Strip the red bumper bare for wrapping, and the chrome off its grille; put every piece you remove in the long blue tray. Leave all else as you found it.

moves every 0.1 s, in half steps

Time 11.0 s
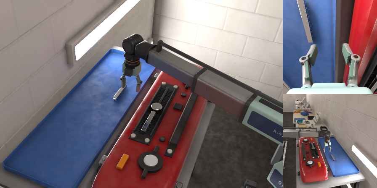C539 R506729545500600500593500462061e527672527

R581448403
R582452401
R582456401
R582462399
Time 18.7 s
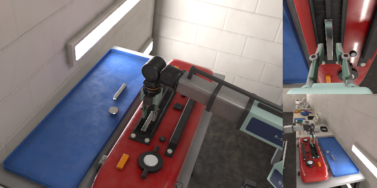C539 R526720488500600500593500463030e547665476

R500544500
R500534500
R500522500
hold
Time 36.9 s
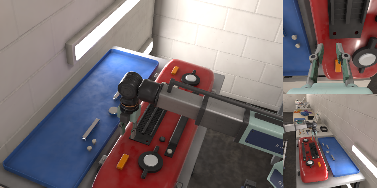C539 R508721464500600500593500462031e531666457

R630486457
R630490457
R630496457
R626502458
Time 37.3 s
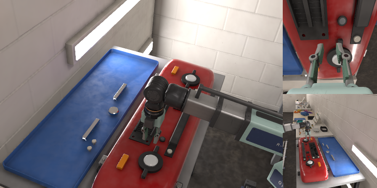C539 R529719457500600500593500462031e552665450

R608512464
R585520471
R550518484
R523512491
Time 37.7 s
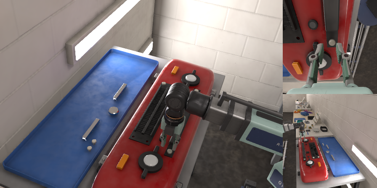C539 R544721452500600500593500462031e568667445

hold
hold
R500500500
hold
R500508500
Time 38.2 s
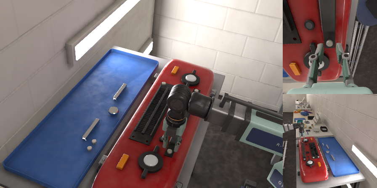C539 R545722452500600500593500462031e569668444

R500524500
R500534500
R500534500
R500524500
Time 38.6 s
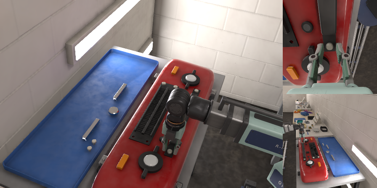C539 R545726452500600500593500462031e569671444

R500514500
hold
hold
R500500500500498500469
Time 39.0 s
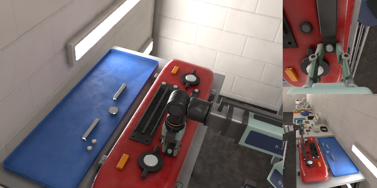C539 R545728452500600500593500462031e569673444

hold
hold
R502500500500500500500
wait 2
R502496500
R502488500
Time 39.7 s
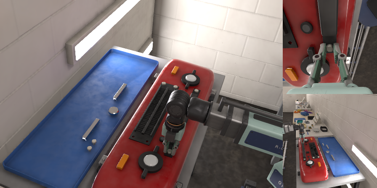C539 R545728452500600500593500463017e569673444

R502472500
R502450500
R500452500
R498468500
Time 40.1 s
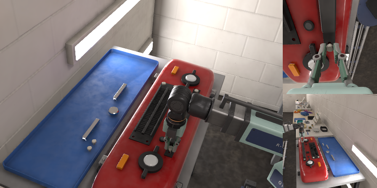C539 R545723452500600500593500463017e569668444

hold
R500496500
hold
hold
R477486511
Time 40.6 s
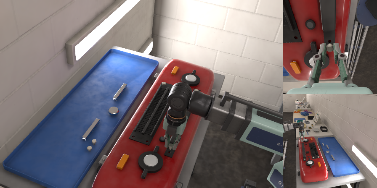C539 R545720452500600500593500463017e569667444

R452472522
R420468538
R399476549
R386490555
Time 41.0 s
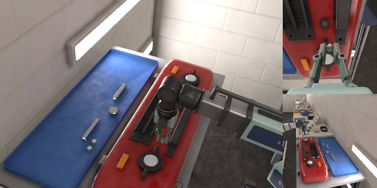C539 R535716457500600500593500463017e558663449

R380500557
R380508559
R380514559
R380520559
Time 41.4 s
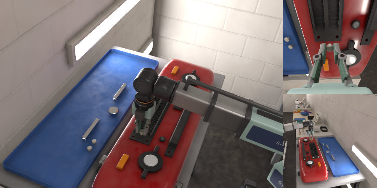C539 R516716466500600500593500463017e539663458

R380526557
R382532555
R386538555
R390548554
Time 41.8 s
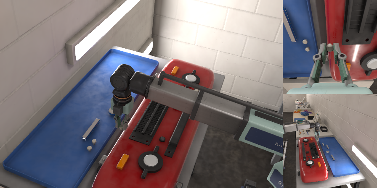C539 R499720474500600500593500463017e519666467

R394560552
R401574547
R414586541
R439590530
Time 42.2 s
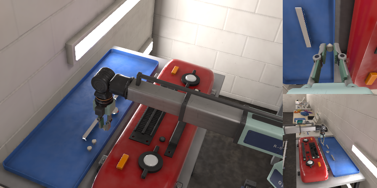C539 R480732483500600500593499463017e503676475

R462584519500502502500
R483564508
R492544503
R498526502
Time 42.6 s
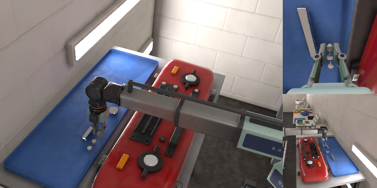C539 R475744486500600500593500462017e498686477

R500514500500500500513
hold
hold
R500500500
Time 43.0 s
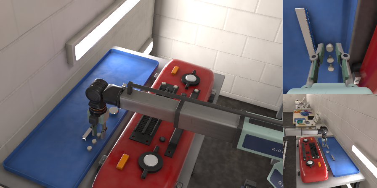C539 R475746486500600500593500462031e498688477

hold
hold
R502472504
R509444511
R535426534
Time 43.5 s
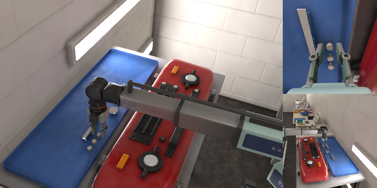C539 R475743486500600500593500462031e499685477

R562428561
R585442582
R594452593
R597460597
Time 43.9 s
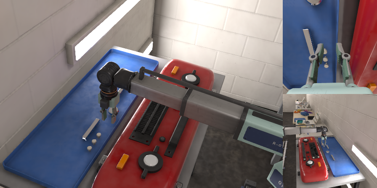C539 R487732498499600500593500462031e509676487

R599464598
R599468600
R601470600
R601474600
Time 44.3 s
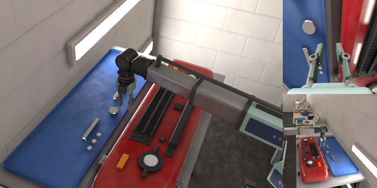C539 R501727512499600499593500462031e524671501

R601476600
R601478600
R601478600
R601480600
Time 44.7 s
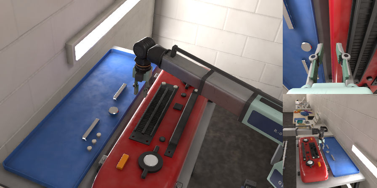C539 R519723530499600499593500462031e539668515

R602484602
R602488602
R599494600
R585504586
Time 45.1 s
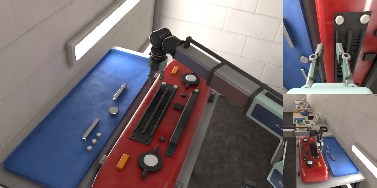C539 R534720545499600499593500462031e553666529

R569512568
R541512541
R521508522
hold
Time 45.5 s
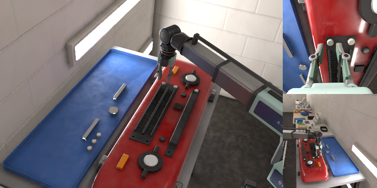C539 R545722556499600499593500462031e561667537

hold
hold
hold
R500516498
R500530498
